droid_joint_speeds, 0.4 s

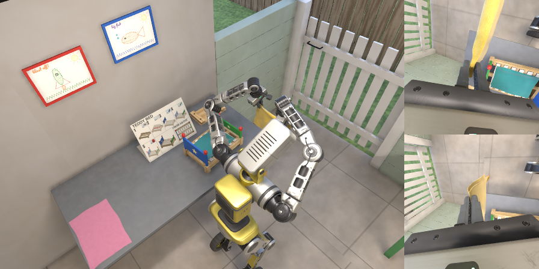R joints 127 -11 -86 62 104 -98 150, 426 121 431, 34 1 -94, -91 -24 -33, 2. L joints 119 63 -75 101 99 -112 -48, 421 322 430, 34 1 -94, -94 -2 -34, 11. Torso joints 400. Base. Camera -530 -530 1606, 35 57 -75, 80 -59 -7

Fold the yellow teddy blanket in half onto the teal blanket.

[0.00, 0.00, 0.00, 0.01, 0.00, 0.00, 0.00, 0.97, 0.00, 0.00, 0.00, 0.00, 0.00, 0.00, 0.00, 0.93, 0.000, 0.112, 0.000, 0.002]
